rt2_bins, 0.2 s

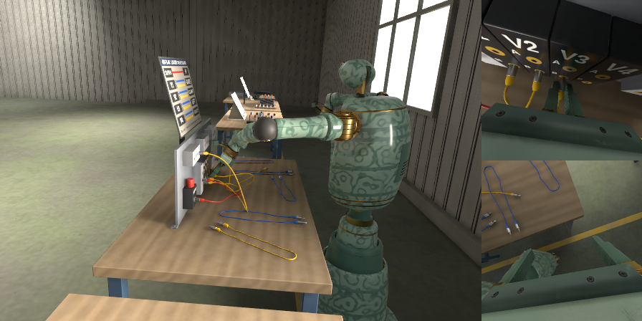R 386 -324 1068, 38 15 -91, 38 -93 1, 110. L 591 377 937, 49 29 -82, 51 -86 0, 13. Base. Camera -351 1580 1429, 53 -81 -27, -83 -56 4

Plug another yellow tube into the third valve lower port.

0 128 128 128 128 128 128 0 133 131 128 128 128 128 255 128 128 128
